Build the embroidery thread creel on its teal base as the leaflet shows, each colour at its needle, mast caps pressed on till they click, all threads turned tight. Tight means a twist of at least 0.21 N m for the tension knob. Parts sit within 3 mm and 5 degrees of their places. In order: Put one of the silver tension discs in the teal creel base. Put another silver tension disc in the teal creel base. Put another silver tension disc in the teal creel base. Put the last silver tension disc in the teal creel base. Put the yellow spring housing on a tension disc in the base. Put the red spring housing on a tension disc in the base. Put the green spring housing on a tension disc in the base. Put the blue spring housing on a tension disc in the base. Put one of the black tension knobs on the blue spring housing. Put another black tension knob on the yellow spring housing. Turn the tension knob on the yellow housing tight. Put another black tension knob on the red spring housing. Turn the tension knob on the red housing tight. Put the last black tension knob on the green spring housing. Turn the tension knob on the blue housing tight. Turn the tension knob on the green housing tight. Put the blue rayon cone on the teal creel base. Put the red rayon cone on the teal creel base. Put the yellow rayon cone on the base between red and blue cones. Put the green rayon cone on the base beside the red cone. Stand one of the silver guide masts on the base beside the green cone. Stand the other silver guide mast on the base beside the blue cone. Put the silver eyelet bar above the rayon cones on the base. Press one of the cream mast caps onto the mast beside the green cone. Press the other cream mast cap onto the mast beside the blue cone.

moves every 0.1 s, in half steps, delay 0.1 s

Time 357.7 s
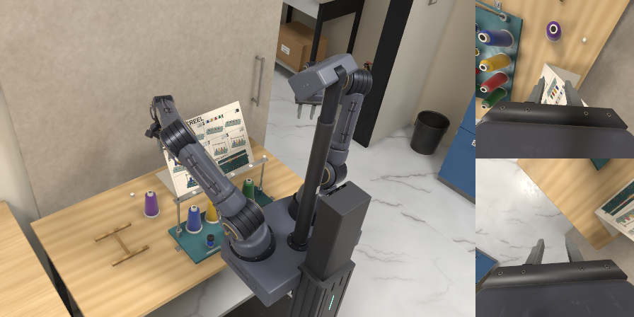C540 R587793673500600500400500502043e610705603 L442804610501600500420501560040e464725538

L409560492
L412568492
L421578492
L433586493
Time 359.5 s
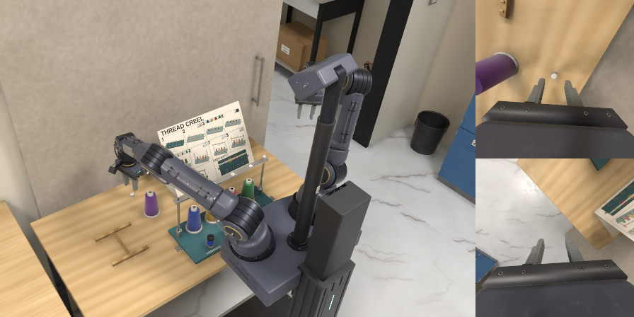C540 R587793673500600500400500502043e610705603 L408847608500600500420500560040e447756548

hold
L503514497
L503532497
L503542497
L501540499
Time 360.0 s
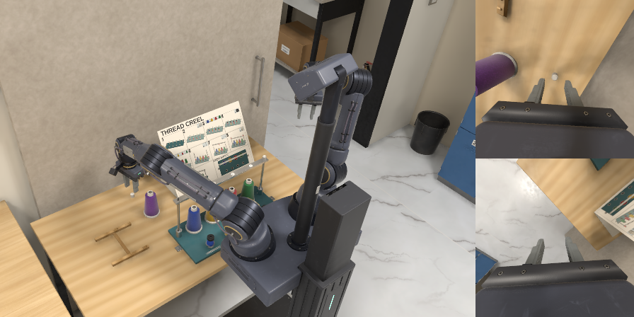C540 R587793673500600500400500502043e610705603 L408850608500600500420500560040e447758548

L501536499
L501532499
L501518499
hold
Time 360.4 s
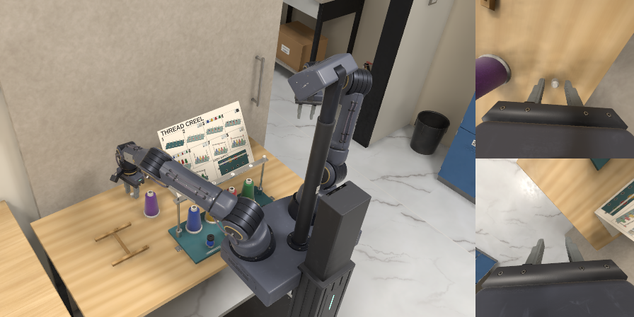C540 R587793673500600500400500502043e610705603 L408859608500600500420500559040e446763550

hold
hold
L501498499501500501460
hold
hold
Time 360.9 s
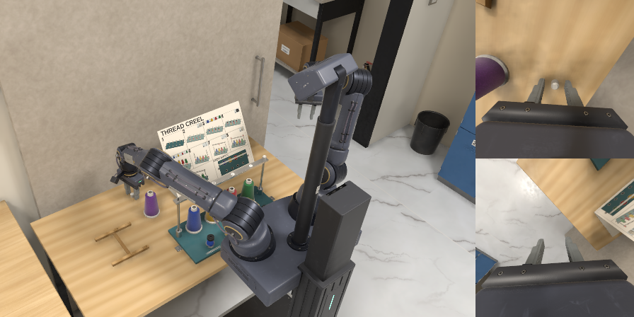C540 R587793673500600500400500502043e610705603 L408860608500600500420500560040e446763550

hold
hold
hold
hold
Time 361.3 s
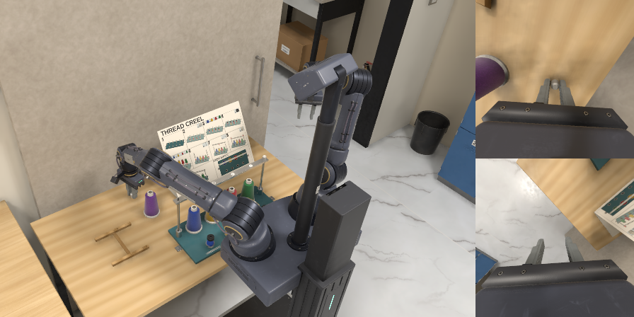C540 R587793673500600500400500502043e610705603 L408860608500600500420500560016e446763550

hold
L501486499
L501464499
L504436496
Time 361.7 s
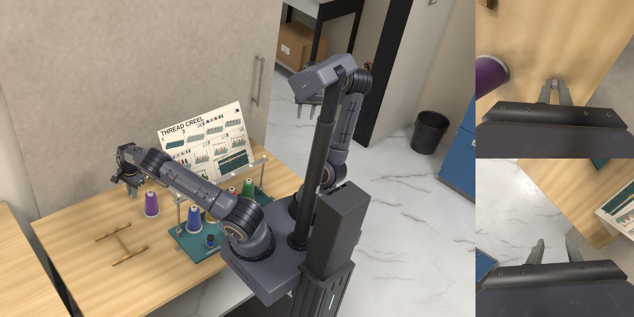C540 R587793673500600500400500502043e610705603 L408858608500600500420500559015e446762549

L508414491
L515400484e511440469
L525400474
L532410464
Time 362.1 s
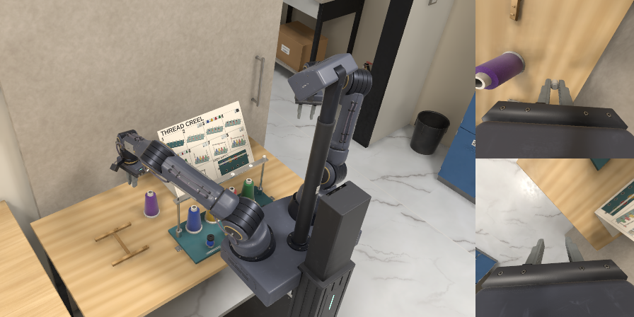C540 R587793673500600500400500502043e610705603 L410839606499600501420499559015e448751545

L541412459
L549420453
L553428449
L559432443
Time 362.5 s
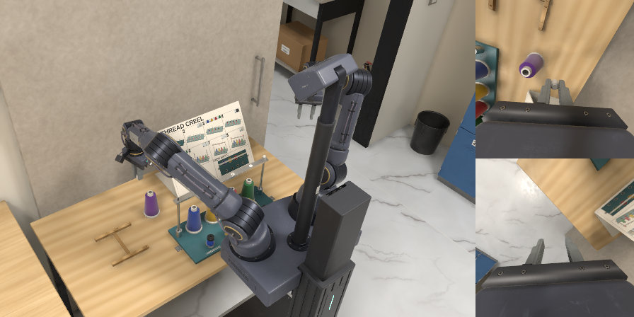C540 R587793673500600500400500502043e610705603 L419822597499600501420499560015e454735534

L563436439
L563442436
L565450435
L568454435
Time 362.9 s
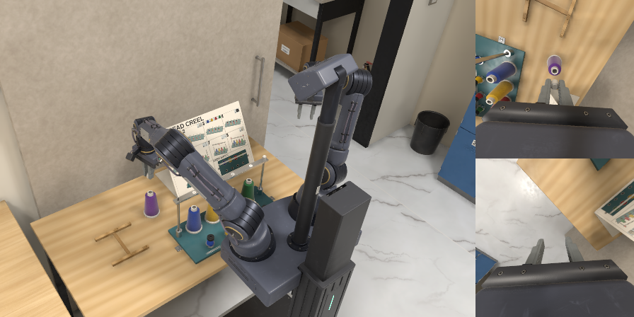C540 R587793673500600500400500502043e610705603 L433809584499600501420499559015e464721520

L569456433
L569458430
L569464430
L570472432
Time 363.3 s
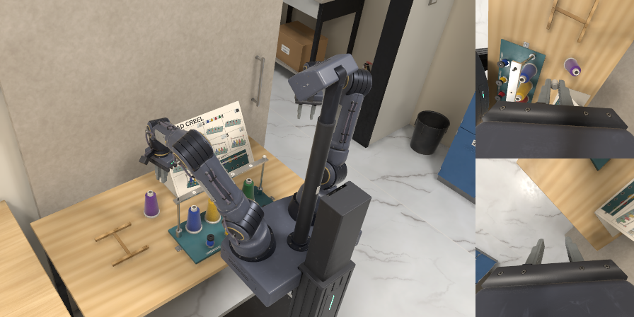C540 R587793673500600500400500502043e609705603 L447800569499600501420499559015e478711507

L570480432
L558492445
L534508466
L515518484
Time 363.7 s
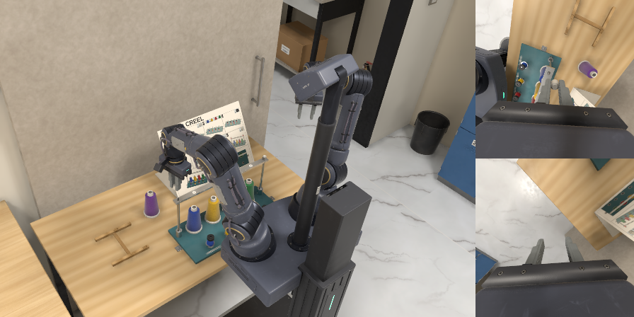C540 R587793673500600500400500502043e609705603 L460797557499600501420499559015e495705496

L506516491
L504512493
L504506496
L503502497
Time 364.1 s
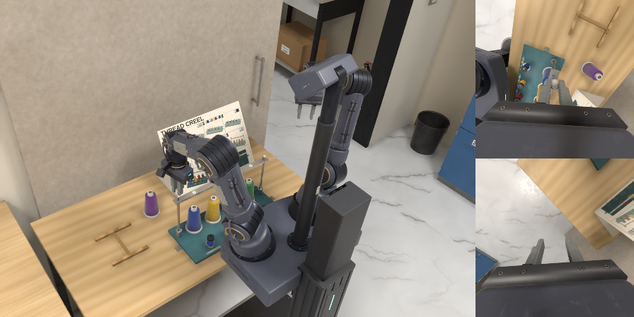C540 R587793673500600500400500502043e609705604 L462800556500600500420500560015e496705495

hold
hold
L501500499
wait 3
L501510493
L501522490
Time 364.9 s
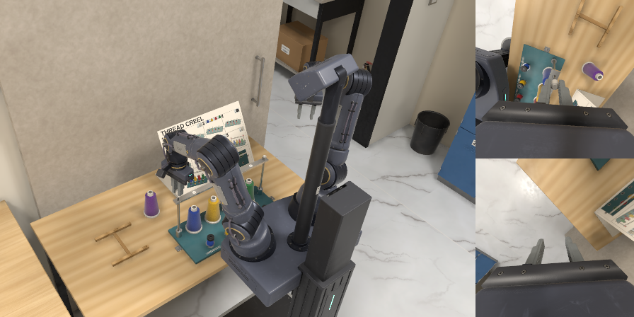C540 R587793673500600500400500502043e609705603 L462801556500600500420500559015e496705495

L501528493
L500526497
L500516497
hold
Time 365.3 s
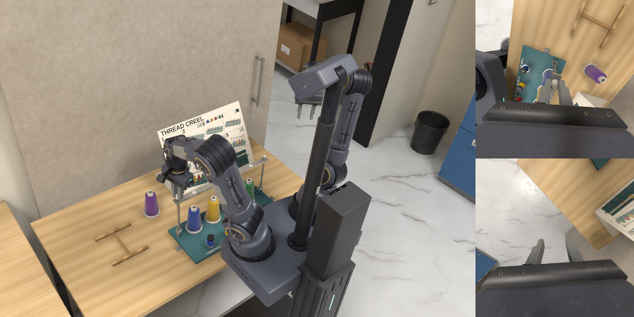C540 R587793673500600500400500502043e609705603 L462806555500600500420500560015e494706496

hold
hold
L501508499
L501514499
